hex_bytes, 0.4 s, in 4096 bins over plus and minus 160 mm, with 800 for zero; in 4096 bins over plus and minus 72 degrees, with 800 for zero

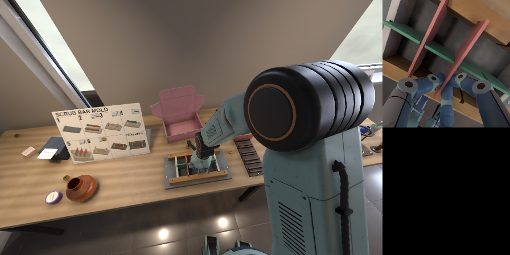R 36 673 303, -9 100 3, 98 8 16, 2, tips 0 -11 147, 6 5 146, -7 5 146. Base. Head 8 50. Camera 746, 0 77 64, 100 0 0

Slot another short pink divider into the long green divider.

7FE7FE87D800800800FFF800800800800800800800800800800800800800800
